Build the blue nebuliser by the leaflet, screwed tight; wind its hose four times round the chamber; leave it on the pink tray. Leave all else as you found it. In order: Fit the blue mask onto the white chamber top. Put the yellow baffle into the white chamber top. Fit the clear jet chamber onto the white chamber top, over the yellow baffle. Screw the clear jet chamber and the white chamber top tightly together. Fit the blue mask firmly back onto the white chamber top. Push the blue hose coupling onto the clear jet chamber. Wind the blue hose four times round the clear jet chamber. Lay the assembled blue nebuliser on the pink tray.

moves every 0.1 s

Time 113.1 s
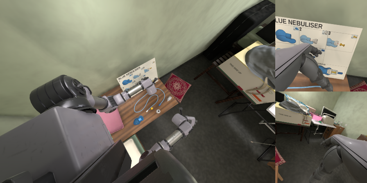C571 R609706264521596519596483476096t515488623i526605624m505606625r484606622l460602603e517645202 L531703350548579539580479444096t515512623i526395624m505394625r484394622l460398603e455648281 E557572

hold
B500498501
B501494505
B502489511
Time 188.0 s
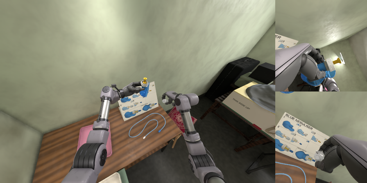C544 R557641372476596516470477592028t515525624i522568625m505568625r488543556l472541551e578637270 L511598363594475476472485405022t509475624i522439624m505438624r488456556l472460551e459604268 E487544

R479439512491507522500
R479438510491506522500
R481439507490505521500
R482438504490504520500
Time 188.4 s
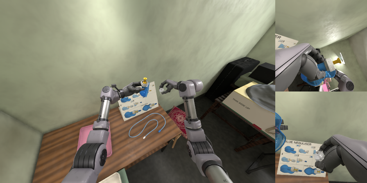C544 R547615376449586507485483597028t515525624i522568625m505568625r488543556l472541551e576625281 L511598363594475476472485405022t509475624i522439624m505438624r488456556l472460551e459604268 E487544

R484438501490504519500
R484436498489503519500
R485439495488502518500
R486440492488502517500
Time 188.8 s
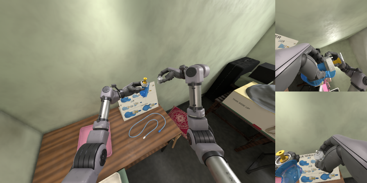C544 R539589375428570498492495600028t515525624i522568625m505568625r488543556l472541551e574611290 L511598363594475476472485405022t509475624i522439624m505438624r488456556l472460551e459604268 E487544

R485445489488502515500
R483453487489501513500
R476466486492500510500
R470479487495500506500
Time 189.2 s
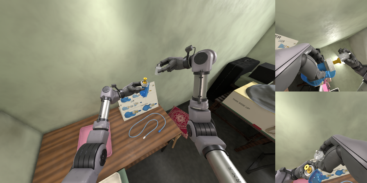C544 R532569369417554490494509599028t515525624i522568625m505568625r488543556l472541551e571602294 L511598363594475476472485405022t509475624i522439624m505438624r488456556l472460551e459604268 E487544

R466494490498500503500
R466502491
R470509493
R478511495500499500500
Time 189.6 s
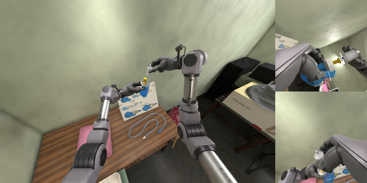C544 R518568365415552489494511599028t515525624i522568625m505568625r488543556l472541551e561605293 L511598363594475476472485405022t509475624i522439624m505438624r488456556l472460551e459604269 E487544

R487509498
hold
R500500500
hold
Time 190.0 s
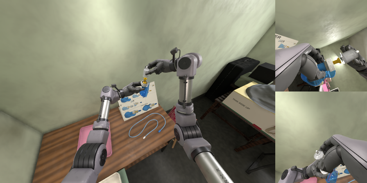C544 R515571365415552488493511599028t515525624i522568625m505568625r488543556l472541551e558607292 L511598363594475476472485405022t509475624i522439624m505438624r488456556l472460551e459604269 E487544

hold
hold
R498504498503501501500
R497508496506501501500 Lt505479495i499510497m500508497
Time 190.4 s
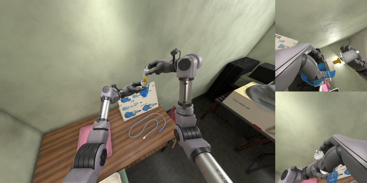C544 R515572364415551490493508599028t515525624i522568625m505568625r488543556l472541551e558608292 L511598363594475476472485405022t509475624i522439624m505438624r488456556l472460551e459604268 E487544

R497511495506500501500
R498509497504500501500
R499505499
hold
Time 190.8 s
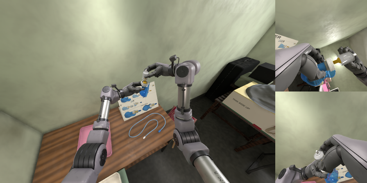C544 R514575363414551493493503600028t515525624i522568625m505568625r488543556l472541551e558613289 L511598363594475476472485405022t509475624i522439625m505437624r488456556l472460551e459604269 E487544

R500500500
hold
R500501500
R500505500
R501510500500500501500
R501513500
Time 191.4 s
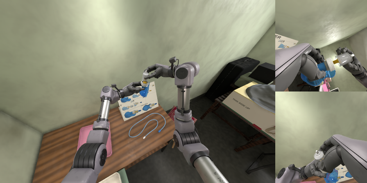C544 R514577363414550493493503600028t515525624i522568625m505568625r488543556l472541551e559615288 L511598363594475476472485405022t509475624i522439625m505437624r488456556l472460551e459604268 E487544

R500513499
hold
R499503500
hold
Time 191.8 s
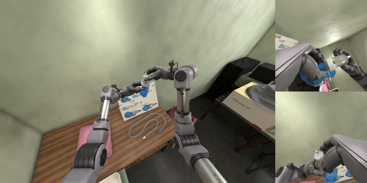C544 R514580363414550493493503600028t515525624i522568625m505568625r488543556l472541551e559617287 L511598363594475476472485405022t509475624i522439625m505437624r488456556l472460551e459604269 E487544

hold
R500501500
R500501501499500500500
R500501501
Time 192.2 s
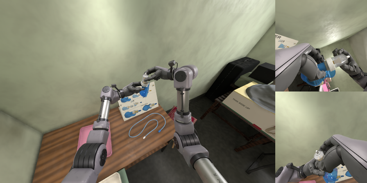C544 R514580363414550492493504600028t515525624i522568625m505568625r488543556l472541551e559617287 L511598363594475476472485405022t509475624i522439625m505437624r488456556l472460551e459604269 E487544

R500501500 Lt503480495i499511496
R500502499
R500503499
R499504500
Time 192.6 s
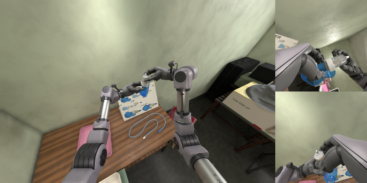C544 R514581363414550492493504600028t516525624i522568625m505568625r488543556l472541551e559618287 L511598363594475476472485405022t508475624i522439625m505437624r488456556l472460551e459604269 E487544

R499504500
R500505500 Lt505478494i499511496m500510496
R500505500 Lt505475493i499513495m500511495
L500498500500500500500t506472491i499514494m500512494
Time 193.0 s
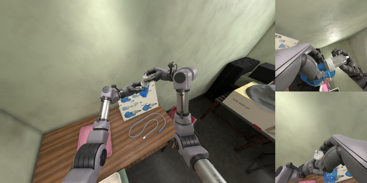C544 R514582363414550492493504600028t516525624i522568625m505568625r488543556l472541551e559619286 L511598363594475476472484405022t508475624i522439624m505438624r488456556l472460551e459604268 E487544

Rt504542480m500479491 Lt506471490i499515494m500513494
hold
hold
R500500500
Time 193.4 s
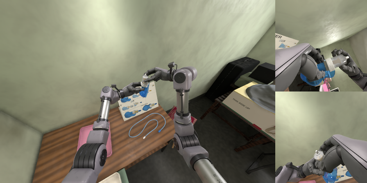C544 R514582363414550492493504600028t515525624i522568625m505568625r488543556l472541551e559619286 L511598363594475476472484405021t508475624i522439624m505438624r488456556l472460551e459605268 E487544

R500498500
R500498500
R500500499
hold
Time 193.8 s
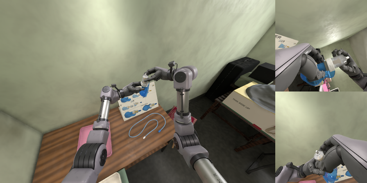C544 R514581363414550492493504600028t515525624i522568625m505569625r488543556l472541551e559618287 L511598363594475476472484405021t508475624i522439624m505438624r488456556l472460551e459605268 E487544

R500503499
R500504500 Lt508471491
R500504500
R500504500
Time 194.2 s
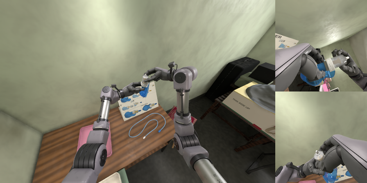C544 R514582363414550492493504600028t515525624i522568625m505569625r488543556l472541551e559619286 L511598363594475476472484405021t508475624i522439624m505438624r488456556l472460551e459605268 E487544

R499504499
hold
R499504500
hold
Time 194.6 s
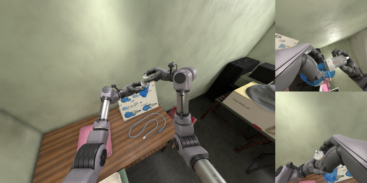C544 R514582363414550493493504600028t515525624i522568625m505569625r488543556l472541551e559619286 L511598363594475476472484405021t508475624i522439624m505438624r488456556l472460551e459605268 E487544

hold
R500501500
R500499500
R501497500
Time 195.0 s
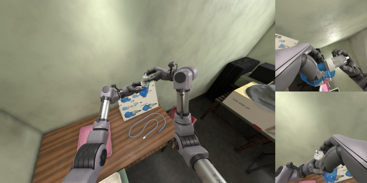C544 R514581363414550492493504600028t515525624i522568625m505569625r488543556l472541551e559618286 L511598363594475476472484405022t508475624i522439624m505438624r488456556l472460551e459605268 E487544

R500497500
hold
Lt507474492i499513495m500511495
Lt507480495i499510497m500508497
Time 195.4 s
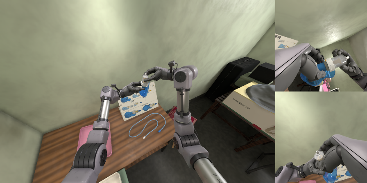C544 R514581363414550492493504600028t514526624i522568625m505569625r488543556l472541551e559618287 L511597363594475476472484405022t509475624i522439624m505438624r488456556l472460551e459605268 E487544

hold
Lt506480495
R500498500 Lt504480495i499511496
R501497500
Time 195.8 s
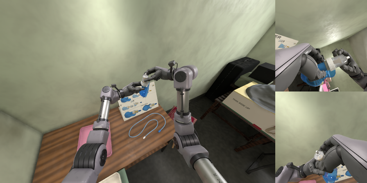C544 R514580363414550492493504600028t514526624i522568625m505569625r488543556l472541551e559618287 L511598363594475476472484405022t510475624i522439625m505438624r488456556l472460551e459605268 E487544

hold
R501499499
Rt507542481m500478491
hold
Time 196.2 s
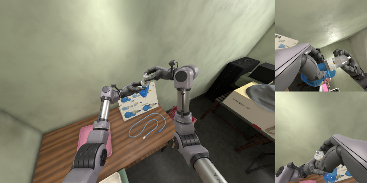C544 R514580363414550492493504600028t514525624i522568625m505569625r488543556l472541551e559617287 L511598363594475476472484405022t510475624i522439625m505438624r488456556l472460551e459605268 E487544

R500501500
R499502500
R499503500
R499503500
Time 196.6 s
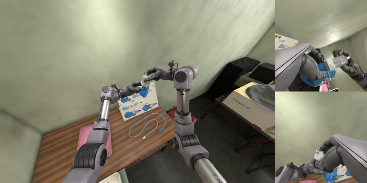C544 R514580363414550492493504600028t515525624i522568625m505569625r488543556l472541551e559618287 L511598363594475476472484405022t510475624i522439624m505438624r488456556l472460551e459605268 E487544

R500503500
R500503499
R500504499
R500504500 Lt504478494i499511496m500509496
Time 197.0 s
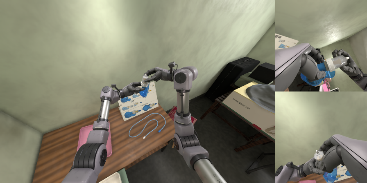C544 R514582362414550492493504600028t516525624i522568625m505568625r488543556l472541551e559619286 L511598363594475476472484405022t509475624i522439624m505438624r488456556l472460551e459605268 E487544

R500503500 Lt505475492i499513495m500511495
Lt506472491i499514494m500512494
Lt505480495i499510496m500509496
Lt506480495
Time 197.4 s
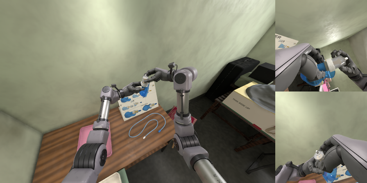C544 R514582362414550492493504600028t516525624i522568625m505568625r488543556l472541551e559619286 L511598363594475476472484405022t508475624i522440624m505438624r488456556l472460551e459605268 E487544

hold
R499501500 Lm500508497
R499502500
hold
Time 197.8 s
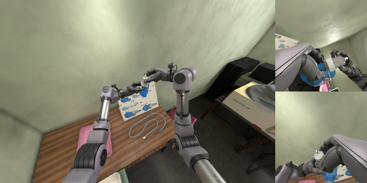C544 R514583362414550492493504600028t515525624i522568625m505569625r488543556l472541551e559619286 L511598363594475476472484405022t509475624i522439624m505438624r488456556l472460551e459605268 E487544

R500502500500501500500 L500500501
R498503504499506500500 L498501505500496500500t505476493i499511496m500510496
R496504508499512500500 L495502510500493500500t506473492i499513495m500511495
R494505510498516499500 L494503512501491500500t506470490i499514494m500512494
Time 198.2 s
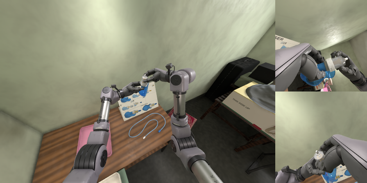C544 R513584365414550501504505600028t515525624i522568625m505569625r488543556l472541551e556620285 L510599365595475482477484404022t508475624i522440624m505438624r488456556l472460551e459606268 E487544

R493504511498516499500 L494502513501491500500t506473492i499513495m500511495
R493504511498516500500 L495502513501490500500t507471491i499514495m500512495
R493504511498516500500 L494502514501490500500
R493505511498517499500 L494503513500490500500
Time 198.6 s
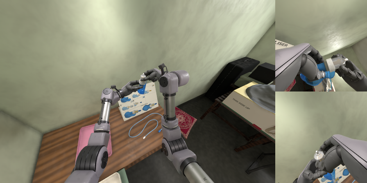C544 R511585370416551519526507596028t514526624i522568625m505569625r488543556l472541551e545621282 L507600371597476494490486401021t508475624i522440624m505438624r488456556l472460551e460607267 E487544

R493504511498517499500 L494502513500490500500
R493505511498517500500 L495503513501490500500
R493505511498516500500 L495503513501491500500t508470490
R492504511498516500500 L495502513501491500500
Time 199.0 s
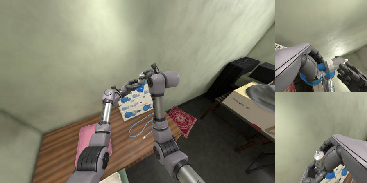C544 R508586375423552536547508588028t514526624i522568625m505569625r488543556l472541551e534620279 L505601377597476506503487401021t507475624i522440624m505438624r488456556l472460551e461608267 E487544

R491504511498516499500 L495502514500490500500
R492505511498517499500 L495503513500490500500
R492504510499516500500 L496503512500491500500
R494503506499510500500 L498501509500494500500t510469490
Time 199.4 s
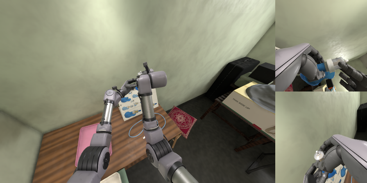C544 R506588380433553552565509575028t514526624i522568625m505569625r488543556l472541551e525617277 L503603382595477518516488402021t507475624i522441624m505438624r488456556l472460551e462608267 E487544

L499500504
R499501500
Rt508542480
Rt506533487i499482494m500482493
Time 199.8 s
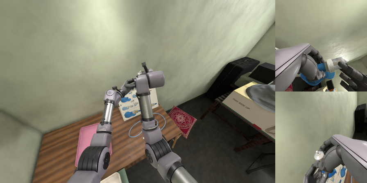C544 R506588381434553552566509575028t514526624i522568625m505569625r488543556l472541551e524616277 L502603382595477519517488402021t507475624i522441624m505438624r488456556l472460551e462608267 E487544

Rt502512497i500494498m500494498
Rt499500500i500501500m500500501
Rt500499500m500501500
hold
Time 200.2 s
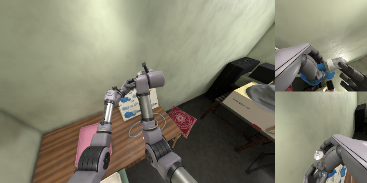C544 R506588381434553552566509575033t514523624i523571625m505572626r488543556l472541551e524616277 L502603382595477520517488402021t507475624i522441624m505438624r488456556l472460551e462608267 E487544

Rt500499500i500500499m500500499
Rt500498500i500502500m500502500 Lt511469490m500512494
Rt500492499i501506500m500505499r500499503l500499502
Rt500491500i501510500m500509499r500499505l501498505
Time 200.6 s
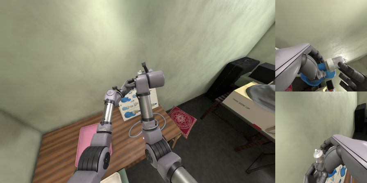C544 R506588381433553552566510575042t514519624i523576625m505576625r488542558l472540552e524616277 L502602382595476519517488402021t510475624i522440624m505438624r488456556l472460551e462608267 E487544

Rt501491500i501513500m500512499r500499505l501497506
Rt501493500i501513499m500509500r500499505l500498505 Lt507473492i499513495m500510496
Ri500505500m500503500r500499504l500499504 Lt505479494i499511496m500507497
R502497499t500498500i500498500m500499500r500498504 Lt504479494
